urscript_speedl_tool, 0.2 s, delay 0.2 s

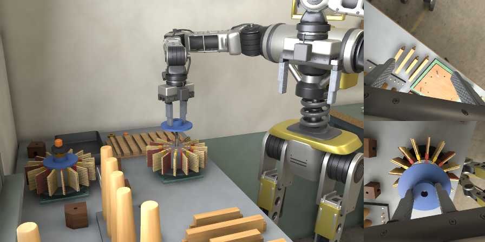R -18 399 1169, 0 100 -1, 79 0 62, 42. L 280 218 832, 0 100 0, 69 0 -73, 110. Base. Camera 585, 0 32 95, 100 0 0

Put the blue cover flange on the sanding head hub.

speedl(in_tool([-0.001, 0.000, 0.023, 0.00, 0.00, 0.00]), a=5) # right
rq_move(182) # right
speedl(in_tool([0.000, 0.000, 0.000, 0.00, 0.00, 0.00]), a=5) # left
rq_move(0) # left
set_base([0.000, 0.000, 0.00])
